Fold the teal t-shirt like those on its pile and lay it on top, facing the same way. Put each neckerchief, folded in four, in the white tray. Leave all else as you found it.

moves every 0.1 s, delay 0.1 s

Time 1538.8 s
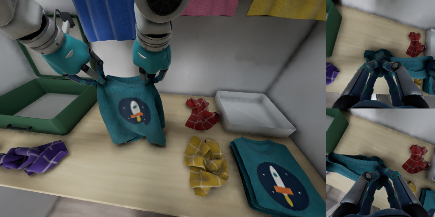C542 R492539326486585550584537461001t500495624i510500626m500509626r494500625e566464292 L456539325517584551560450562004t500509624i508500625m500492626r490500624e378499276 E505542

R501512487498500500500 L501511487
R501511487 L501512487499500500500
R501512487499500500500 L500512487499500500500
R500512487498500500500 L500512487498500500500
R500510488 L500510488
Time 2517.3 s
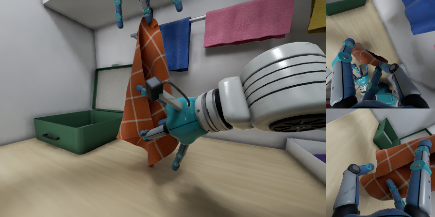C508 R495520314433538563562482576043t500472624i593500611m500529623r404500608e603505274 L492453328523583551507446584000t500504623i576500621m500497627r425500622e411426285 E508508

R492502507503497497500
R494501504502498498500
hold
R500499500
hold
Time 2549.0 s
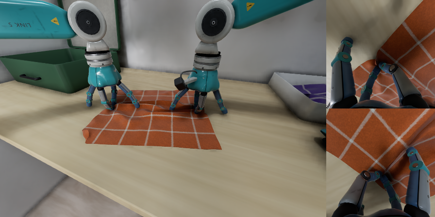C534 R526550323500600500510500600000t500496622i575500622m500506620r418500620e586468292 L461549329501600500507500600000t500504624i578500621m500491624r422500621e398492293 E504534

hold
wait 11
R500497499 L500498499
R500492499 L500493499
R500485499 L500486499t500471475
R499479498 L500480498
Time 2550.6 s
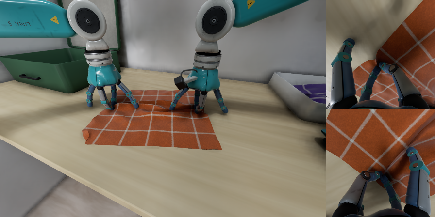C534 R526549322500600499510501600000t500496622i575500622m500506621r418500619e586467292 L461548329501600500507500600000t500504624i575500621m500491624r424500622e398491293 E504534

R499476498 L500478497
R499476497e502482499 L500476496
R499475495500499500500 L500476494
R499475492 L500475491
R499475490 L500475489
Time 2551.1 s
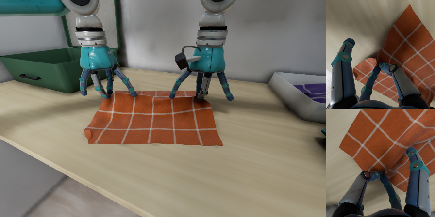C534 R526537321500600500509500600000t500496622i575500622m500506620r417500619e587458291 L461537328501600500507500600000t500504624i575500621m500491624r424500622e396486294 E504534

R499476489 L499476488
R499477488 L499477487
R499477487500499500500 L500477486
R499478486 L499478486
R499479486 L499478486
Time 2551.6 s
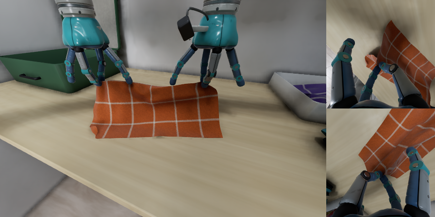C534 R525524315500600500508500600000t500496622i575500622m500506620r417500619e590451289 L461524321501600500507500600000t500504624i575500621m500491624r424500622e394480294 E504534

R499480486 L499479486
R499480485 L500480485e495482499
R498480484 L500480484e495478499
R498481484 L499480483e495482498
R499482483 L499481482e496488498
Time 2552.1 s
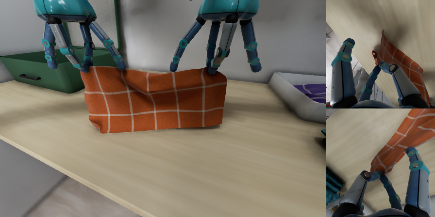C534 R525514308500600500508500600000t500496622i575500622m500506620r417500619e592444286 L460514314501600500507500600000t500504624i575500621m500491624r424500622e391472294 E504534

R499482482 L499481481
R499484482 L499484482
R499486484 L499486484e495487497
R499490487 L499489487e496484497
R499492491 L500491490e498488498
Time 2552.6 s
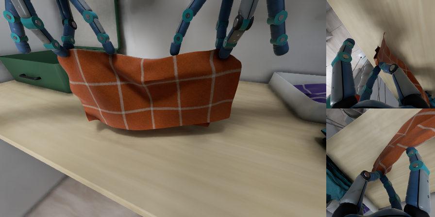C534 R524505299500600500508500600000t500496622i575500622m500506620r417500619e594438284 L460505304500600500507500600000t500504624i575500621m500491624r424500622e389465292 E504534

R500495495 Le499492498
hold
L500499499
hold
hold
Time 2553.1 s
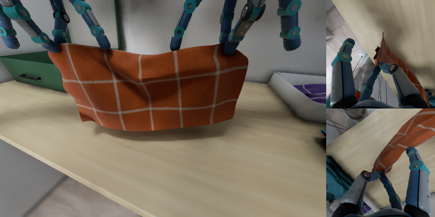C534 R524504296500600500508500600000t500496622i575500622m500506620r417500619e594437283 L460503302500600500507500600000t500504624i575500621m500491624r424500622e388461292 E504534

hold
hold
hold
hold
hold
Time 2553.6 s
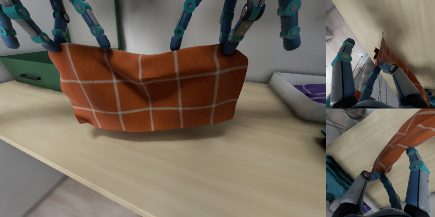C534 R524504297500600500508500600000t500496622i575500622m500506620r417500619e594437283 L460503302500600500507500600000t500504624i575500621m500491624r424500622e389461292 E504534

hold
hold
hold
hold
hold
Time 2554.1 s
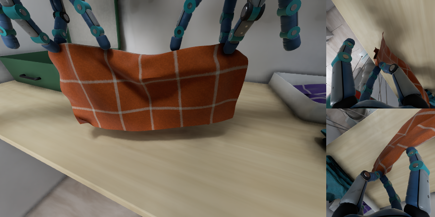C534 R524504297500600500508500600000t500496622i575500622m500506620r417500619e594437283 L460503302500600500507500600000t500504624i575500621m500491624r424500622e389461292 E504534

hold
hold
hold
hold
hold
R500502499 L500503499500497500500
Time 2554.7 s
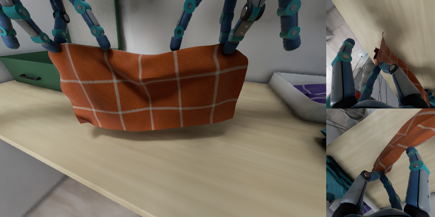C534 R524504297500600500508500600000t500496622i575500622m500506620r417500619e594437283 L460503302500600500507500600000t500504624i575500621m500491624r424500622e389461292 E504534

R500506499500501500500 L500507499500494500500
R500510499500502500500 L499511500500491500500
R501512500 L499513500500489500500
R501513502500501500500 L499513502500489500500
R501511506500502500500 L499511506500492500500
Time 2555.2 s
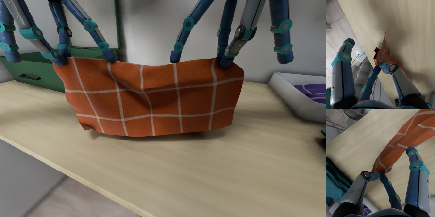C534 R524509297500600499510501600000t500496622i575500622m500506620r417500619e594439284 L459509302500600499493501600000t500504624i575500621m500491624r424500622e388464292 E504534

R501509514499501500500 L500509513499496500500
R502507521498500500500 L501507521498498500500
R502506525498500500500e495507504 L502506525498500500500
R502506526498500500500 L502507526498501500500
R502507524498500500500 L501507524498501500500
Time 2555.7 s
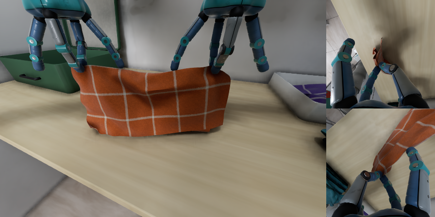C534 R525514307500600496511504599000t500496622i575500622m500506620r417500619e593444286 L460514312501600496487504599000t500504624i575500621m500491624r424500622e390467293 E504534

R502508522498500500500 L502508522498502500500
R502509521497500500500 L502509521498503500500
R501510521497500500500 L501510521497503500500
R501510520497500501500 L501510520497502500500
R502511519497500501500 L501511519497502500500
